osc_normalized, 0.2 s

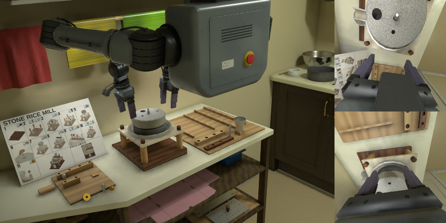R 435 -96 239, 3 11 -99, -100 -4 -4, 69. L 439 127 256, 3 -10 -99, -100 -1 -3, 86. Base. Camera -748 723 776, 77 -52 -37, -58 -81 -6

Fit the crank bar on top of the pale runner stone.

[-0.169, -0.200, -0.112, -0.024, 0.008, -0.015, -0.07, -0.093, 0.242, 0.095, 0.043, 0.018, 0.000, -0.83, 0.000, 0.000, 0.000]
